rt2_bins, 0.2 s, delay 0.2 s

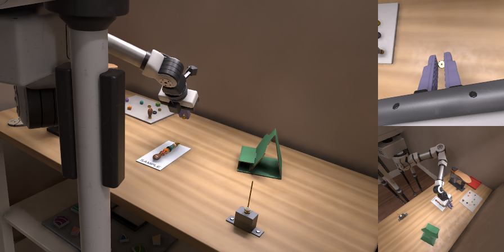R 790 -119 86, 63 -8 -77, -13 -99 0, 12. Base. Camera -351 -400 572, 89 20 -41, 26 -96 9

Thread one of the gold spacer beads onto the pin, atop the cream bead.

0 97 106 133 128 127 119 255 128 128 128
